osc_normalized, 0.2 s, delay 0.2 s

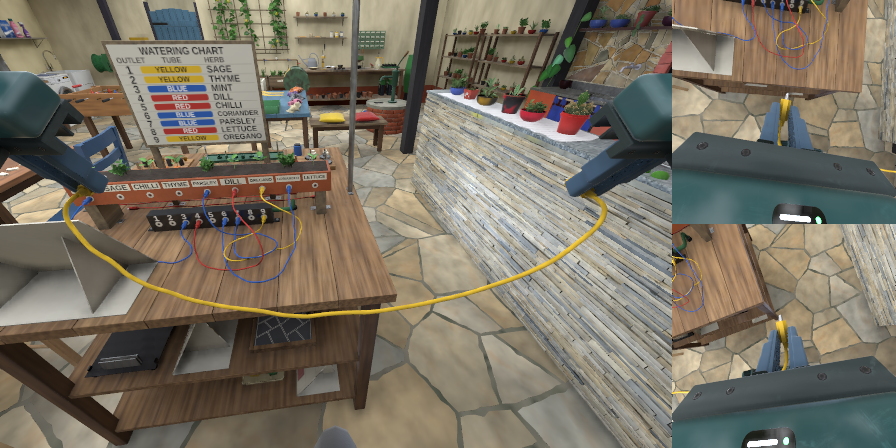R 388 -291 441, 50 -1 -87, -1 -100 0, 12. L 396 291 442, 50 0 -87, -1 -100 -1, 13. Base. Head 0 35. Camera 117 -1 578, 82 0 -58, 0 -100 0

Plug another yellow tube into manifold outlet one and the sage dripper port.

[0.000, 0.000, 0.000, 0.000, 0.000, 0.000, 1.00, 0.000, 0.000, 0.000, 0.000, 0.000, 0.000, 1.00, 0.092, 0.166, 0.007, 0.000, 0.000]
